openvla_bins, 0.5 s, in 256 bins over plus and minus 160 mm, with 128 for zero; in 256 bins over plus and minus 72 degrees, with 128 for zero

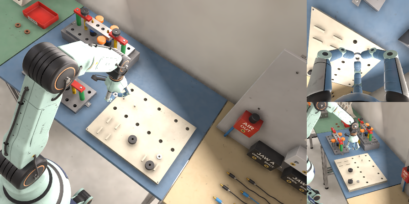R -172 -31 1206, -15 49 86, 56 -67 48, 19, tips 0 -18 132, 15 8 132, -15 8 132. Base. Camera 1149, 16 -49 -86

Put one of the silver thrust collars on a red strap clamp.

46 78 122 128 128 128 7 128 128 128 128 128 128 128 128 128 128 128 128
